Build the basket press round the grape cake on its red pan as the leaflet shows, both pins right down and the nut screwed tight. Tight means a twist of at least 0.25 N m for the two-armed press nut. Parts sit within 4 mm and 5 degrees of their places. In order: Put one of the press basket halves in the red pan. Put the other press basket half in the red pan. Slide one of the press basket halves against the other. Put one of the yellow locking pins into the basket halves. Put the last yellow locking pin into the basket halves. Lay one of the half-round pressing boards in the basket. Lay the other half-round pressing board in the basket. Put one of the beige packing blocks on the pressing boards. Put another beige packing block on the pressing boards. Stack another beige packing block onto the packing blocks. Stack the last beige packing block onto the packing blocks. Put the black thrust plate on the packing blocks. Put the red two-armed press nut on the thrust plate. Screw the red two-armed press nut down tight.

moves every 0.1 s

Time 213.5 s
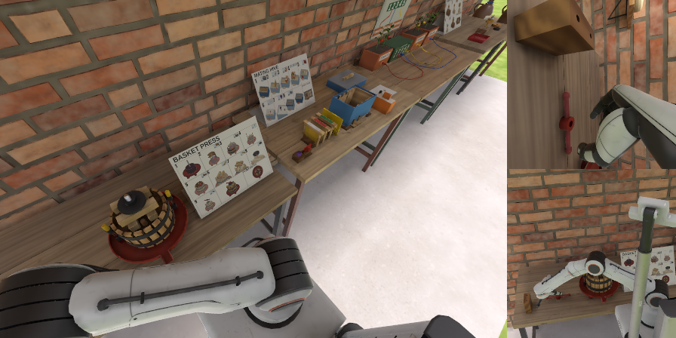C550 R344693287527572564408500538040t521524677i521609678m509562605r486557594l470555585e438580259

R496504495
hold
hold
hold
hold
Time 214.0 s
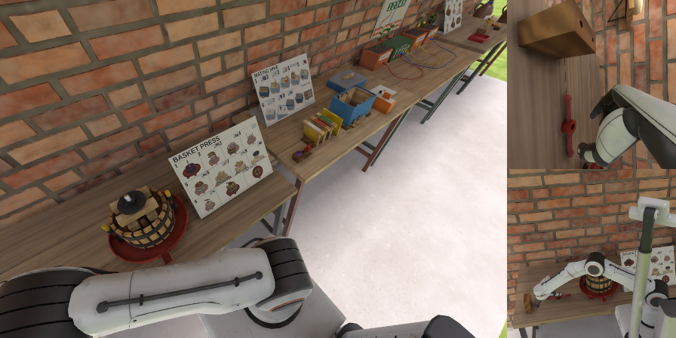C550 R342695286525573564407499538040t521524677i521609678m509562605r486557594l470555585e438582259

R501507501
R500515503t500503500i500498500
R500519504t501506500i501496500m500500499r500500499l500500499
R500518504500500500500t500504500i500498500m499500500r499500500l501500500
R501516503t500503500i500497500
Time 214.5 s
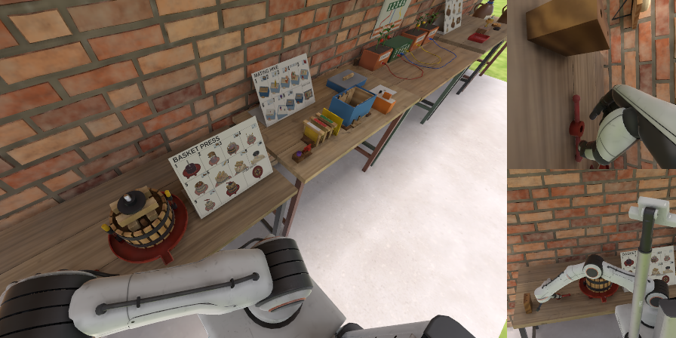C550 R342703287526572564407500538034t522529677i522606678m509562605r486557593l470555584e436587259

R502514503t500509499i500491499m500500498r500501498l501501498
R502511503t500505500i500495500m500500501r500500501l500501500
R502510503t500504500i500496500r500500501
R502505502t500502500i500497500l500500501
R501501500t500503500i500496500
